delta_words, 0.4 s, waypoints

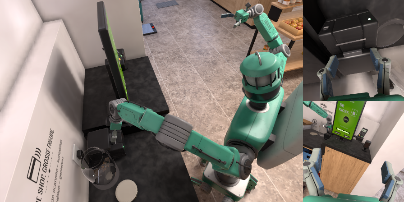R 453 533 1165, -93 7 -36, -36 -13 92, 116. L -289 808 518, -36 93 -9, 23 0 -97, 70. Base. Camera 965, -7 73 68, 100 9 0

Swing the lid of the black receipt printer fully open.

R right 0 L left 12 down 25 away 2 tipaway 0 B500500500
